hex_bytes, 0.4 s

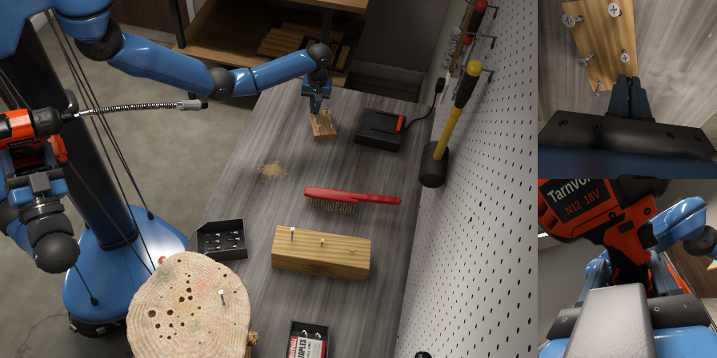R -474 659 585, -32 -50 80, 77 36 53, 60. L 138 1158 1155, 0 100 0, -98 0 21, 7. Base. Camera 1214, -1 80 60, 100 2 0

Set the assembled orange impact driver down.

8008008008008008007877FF804626800800800FFF800800800
